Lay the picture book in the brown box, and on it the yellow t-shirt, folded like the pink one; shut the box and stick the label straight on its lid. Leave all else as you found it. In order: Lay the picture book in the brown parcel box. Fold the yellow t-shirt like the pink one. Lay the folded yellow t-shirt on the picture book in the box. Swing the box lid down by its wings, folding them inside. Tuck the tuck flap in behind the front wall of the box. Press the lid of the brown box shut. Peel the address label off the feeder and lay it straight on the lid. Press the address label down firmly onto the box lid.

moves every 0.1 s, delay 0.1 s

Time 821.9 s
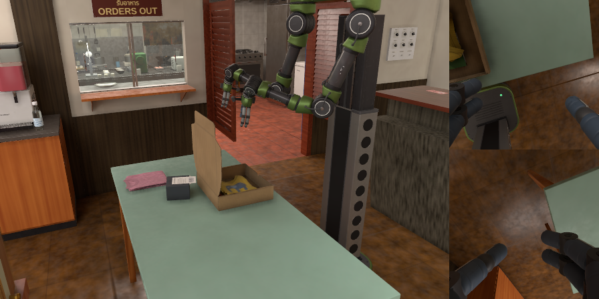C520 R500632830478597491512494401037t500473646i512527647m488527647e582597767 L526626715482596519493479597091t500555645i512446646m488447647e617596659

hold
L501499499
hold
R501498498t500497500i500502500m500503500 L501499498t500496500i500505500m500503500
R496498493498501501500 L498500492499501502500t500488500i500513500m500511500
R490499485495503502500m500502500 L493501484497502504500t500488500i500513500m500511500
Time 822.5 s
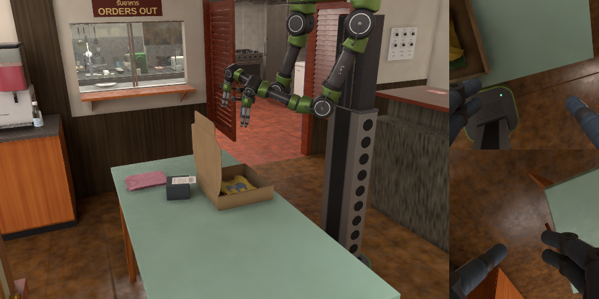C520 R500631830478597491512494401039t500471646i512528647m488528647e582597767 L526626714482596519493479597087t500553645i512448646m488448647e617597658

R483500476492505504500 L488503474496503506500t500488500i500513500m500511500
R477501468489506505500 L484504466494503508500t500488500i500512500m500512500
R473501461487507506500 L481504458493504509500t500488500i500512500m500512500
R471500456485508506500 L480504452492505511500t500495500i500505500m500510500
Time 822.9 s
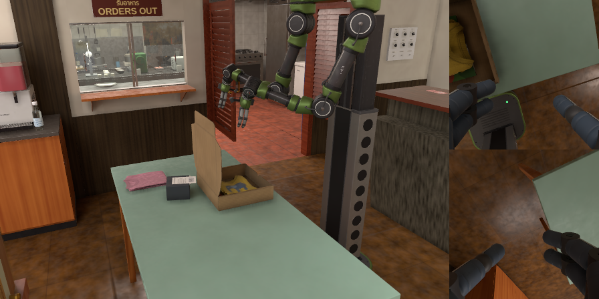C520 R493632821473595483507484401042t500470646i512529647m488529647e580597767 L521627706475596515497484599056t500537646i512465646m488463647e617597656

R471500453484509507500 L480505449491506512500t500495500i500505500m500505500
R471500452484509507500 L481505448491506512500i500502500
R473500452483509508500 L483504448490506512500t500491498i500506499m500505498
R474499452483510507500 L485504448490506512500t500497499i500502500m500503499
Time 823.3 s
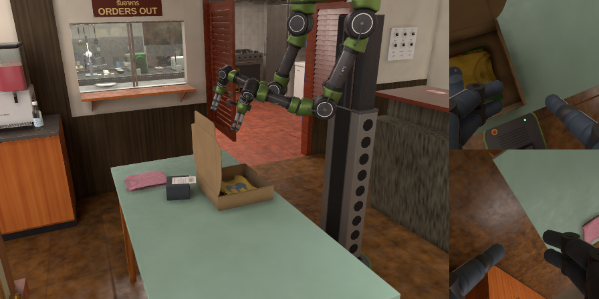C520 R483632805463588470499467406042t500470646i512529647m488529647e577596765 L514629688463593508506494600044t500531646i512470646m488469647e617597652

R476499451482511505500 L487503447490507512500t500501500i500500501m500501500
R476498449483511502500 L489503446490507511500i500498501m500499501
R478498448483511499500 L490502445490508510500i500499500
R480497448483511498500 L492503444489508509500
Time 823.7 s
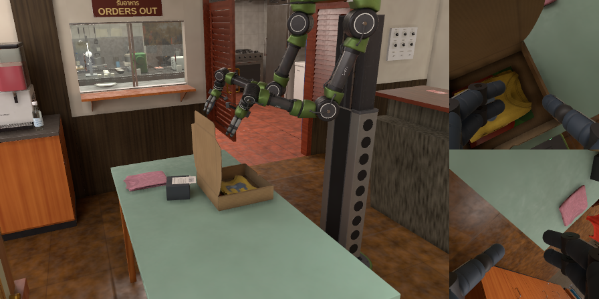C520 R473632788454578458489448415042t500470646i512529647m488529647e575596763 L509630670451587501514507599041t500530645i512471647m488471647e618597649

R482497448482511498500 L494503445489508509500
R485497448482511498500 L497502446489508509500
R487497449483512498500 L500502448490508509500
R490498449484512496500 L504502449490509509500
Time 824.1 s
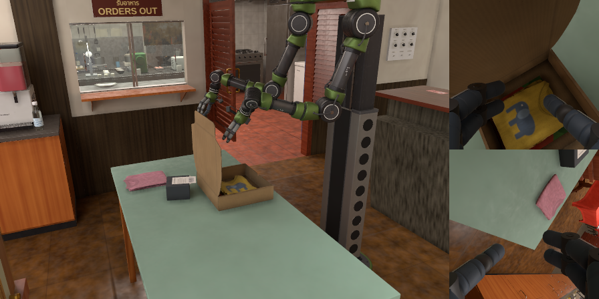C520 R466631767449569448475431432042t500470646i512529647m488529647e572595760 L506632649441580495523523595042t500530645i512471646m488471647e620598645

R492499449485512494500 L506502450490509508500
R493499449485511492500 L508502451490509507500
R494500449486511490500 L509502451490510506500
R496500449486511489500 L510503452490510506500
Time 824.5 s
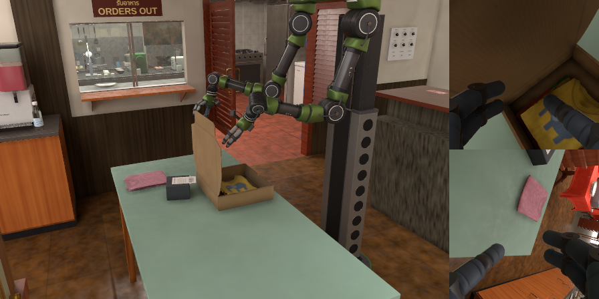C520 R463631752447564444462424448042t500470646i512529647m488529647e570595757 L508632634434575493530534589042t500530645i512471646m488471647e622598642

R499501450486512489500 L512503453490510506500
R503501451487512489500 L515503455490510506500
R509502452489511488500 L519503456491510505500
R513502451490510486500 L522503456492511505500
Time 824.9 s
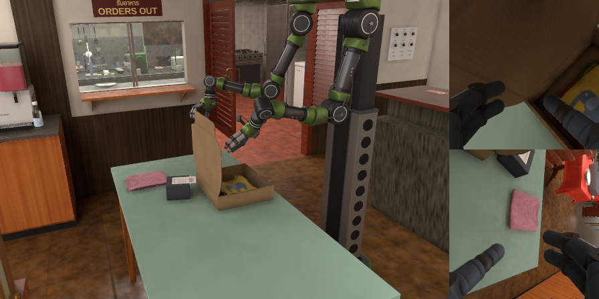C520 R463632735448563442445423466042t500470646i512529647m488529647e568594753 L511633618428569494538547580042t500530645i512471646m488471647e625599639

R517503449492510484500 L526504456492511504500
R519505448493510484500 L529504456492511504500
R519506449494510483500 L530505459492511504500
R518506453494509483500 L529504464493511504500
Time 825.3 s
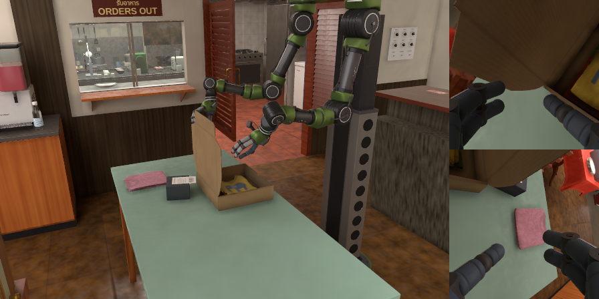C520 R468634717452566442429432481042t500470646i512529647m488529647e569594749 L520635603424565497545556570042t500530645i512471646m488471647e628599637

R513504462495508483500 L523503473494511502500
R507503472496506484500 L514501482496511500500
R497501480498503486500 L499500488499511494500
R489500484501499488500 L486500489503510488500
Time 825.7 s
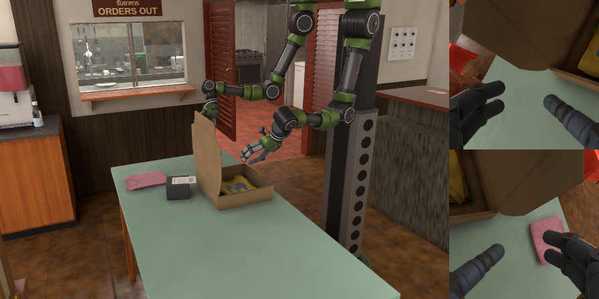C520 R473635704461572443415447492042t500470646i512529647m488529647e564592745 L527636594422563504553561559042t500530645i512471646m488471647e628599633

R480499485503495489500 L470498487505510484500
R474499484504494490500 L460498485507509483500
R472498484504494491500 L455497484506509484500
R473498485503495492500 L456497486506508486500
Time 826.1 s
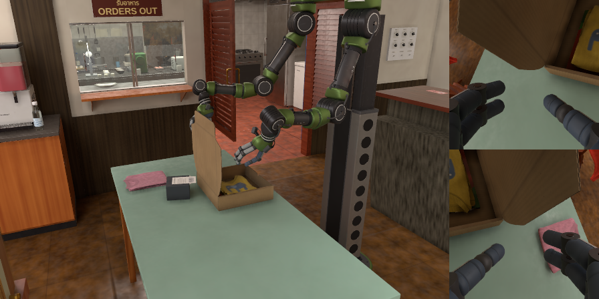C520 R464636698475579444409461485042t500470646i512529647m488529647e548582741 L515636588438576518571544555042t500530645i512471646m488471647e607588620

R479497489502496494500 L463496489504506489500
R484497493502498496500 L472496492503504492500
R492497497 L484497497
L494497499501501498500
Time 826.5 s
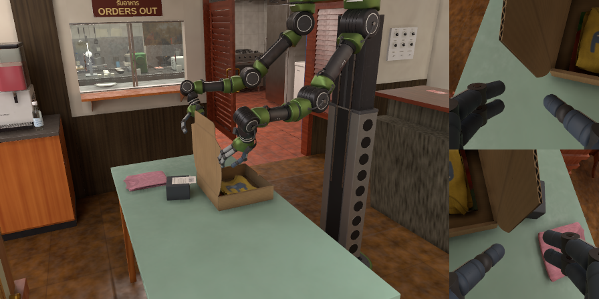C520 R457636694482582445408467481042t500470646i512529647m488529647e537571738 L503636585448581526578534552042t500530645i512471646m488471647e591573610

hold
hold
hold
hold
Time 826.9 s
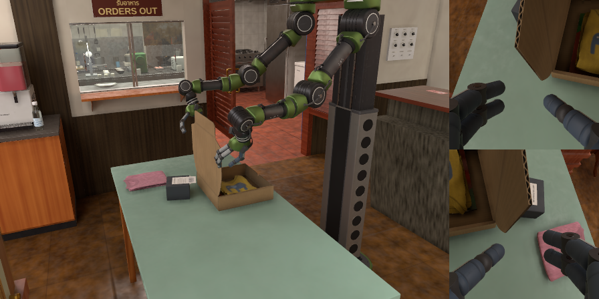C520 R458635694482582446408466481042t500470646i512529647m488529647e536571738 L503636585448582526579533552042t500530645i512471646m488471647e590572610

hold
hold
R502499501 L502499502
hold
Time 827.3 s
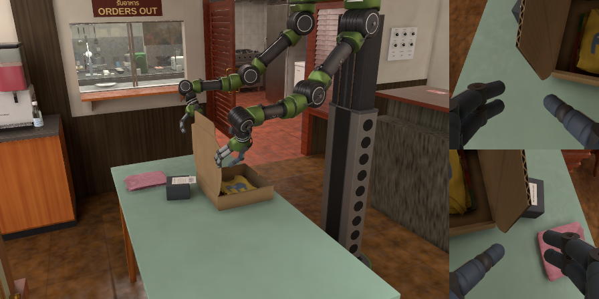C520 R457635694482582446408467481042t500470646i512529647m488529647e536571738 L503636585448582526579533552042t500530645i512471646m488471647e590572610

hold
hold
hold
R502499499t500505500i500495500m500495500 L500499503t500496500i500505500m500505500
R504499496 L499499506
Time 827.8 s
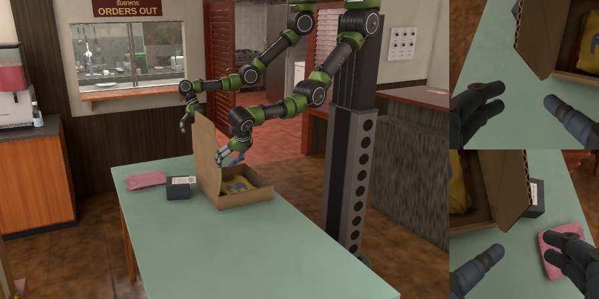C520 R458636694482582446408466481042t500470646i512529647m488529647e536571738 L503636585448582526579533552042t500530645i512471646m488471647e590572610

R505499493500499500500t500503499i500497499m500497499 L498499509t500496500
R507499490t500510497i500492498m500492498 L498499512t500495499i500504499m500504499
R507499488t500501500i500499500m500499500 L497498514t500499500i500501500m500501500
R508499487 L496499516t500496499i500504499m500504499
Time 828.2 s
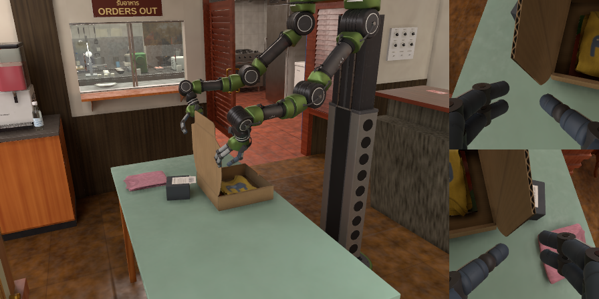C520 R459636692482582445408467480027t500478644i512522646m488522646e537571736 L502636588448582526579533552031t500524645i512477646m488477646e590573612

R508499486 L495499516500501500500t500501501i500499501m500499501
R508499486500500499500 L495499517
R508499486 L495499516
R507499488 L496499515m500499500
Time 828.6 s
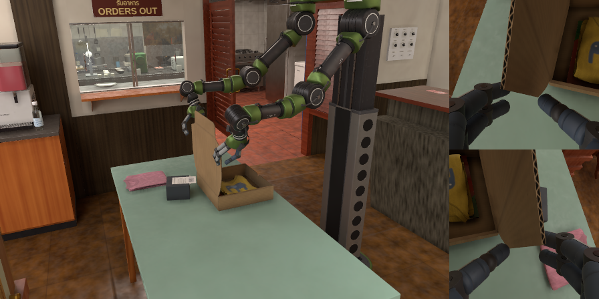C520 R461636686483582446408467480031t500475645i512523647m488524647e538572734 L500636594449582526579533552031t500525646i512476647m488476647e589574614

R506499490 L497499511
R505499492 L498499509
L500499506499500500500
hold
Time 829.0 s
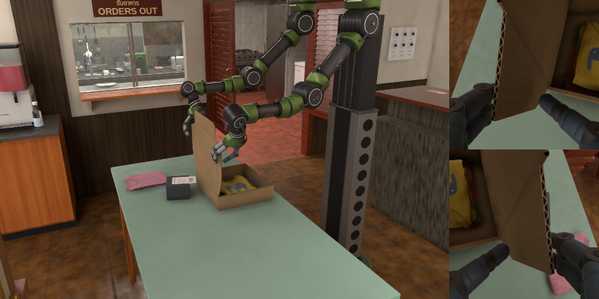C520 R463636683483582446408468480031t500475645i512523647m488524647e539573733 L498636597449582526579533552032t500525646i512476647m488476647e589575616

hold
hold
Rt500504500i500496500m500496500 Lt500495500i500505500m500505500
Rt500505500i500495500m500495500 Li500506500m500506500
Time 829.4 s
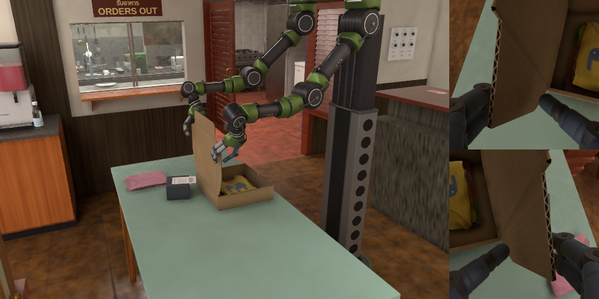C520 R463636683483582446408468480030t500476645i512523647m488523647e539573733 L498636598449582526579533551030t500524646i512477647m488477647e589575616

Ri500495500m500495500 Lt500495500i500506500m500506500
R502499500t500505500i500495500m500495500 Lt500495500i500506500m500506500
Rt500505500i500495500m500495500 Lt500495500i500506500m500506500
Ri500495500m500495500 Lt500495500i500506500m500506500
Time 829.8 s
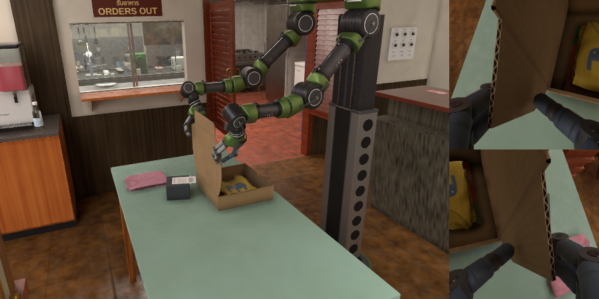C520 R463636683483582446408468480017t500482645i512517647m488517647e539573733 L498636597449582526579533551016t500517646i512484647m488484647e589575616

Rt500505500i500495500m500495500 Lt500495500i500506500m500506500
Rt500505500i500495500m500495500 Lt500495500i500506500m500506500
Rt500505500i500495500m500495500 Lt500495500i500506500m500506500
Rt500505500i500495500m500495500 Lt500495500i500506500m500506500
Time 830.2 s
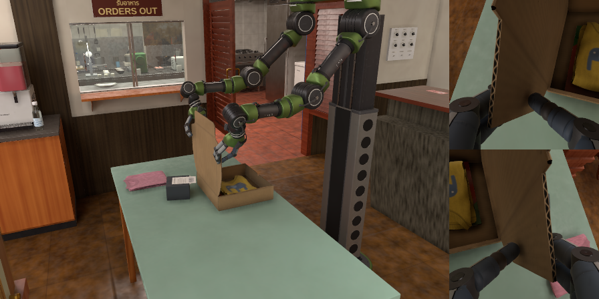C520 R463636683483582446408468480006t500488645i512511647m488511647e539573733 L498636597449582526579533551004t500512646i512491647m488491647e589575616

Rt500499500i500495500m500495500 Lt500495500i500503499m500505499
Rt500499500i500495500m500495500 L501499501t500498499i500503498m500503498
Rt500503499i500498499m500498499 Lt500495497i500506497m500505497
Rt500508497i500497498m500498498 Lt500491495i500509496m500508496
Rt500512495i500495497m500496497 Lt500490495
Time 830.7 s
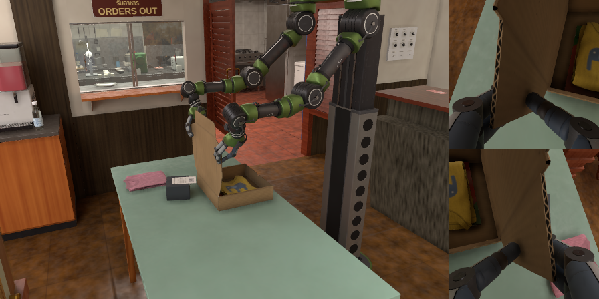C520 R463636683483582446408468480001t500489645i512507647m488507646e539573733 L498636598449582526579533551000t500509645i512493647m488493647e589575616

Rm500495497
Rt500509496i500494497m500494497 Lm500508497
hold
hold
Rm500494498
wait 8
R502497501 L502498501
hold
hold
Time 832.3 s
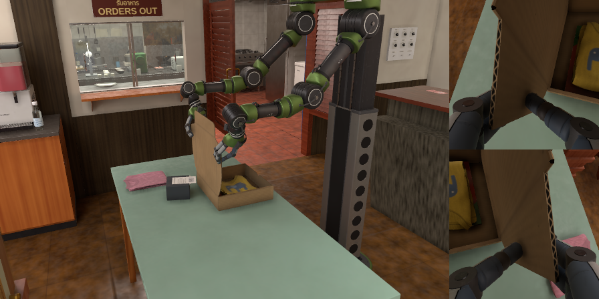C520 R463636683483582446408468480000t500491645i512507646m488507646e539573733 L498636598449582526579533551000t500509645i512493647m488493647e589575616

R501498501
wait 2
L502498500
R502498501500501501500 L503498501500499500500
R504498502499503501500 L504498501501496500500
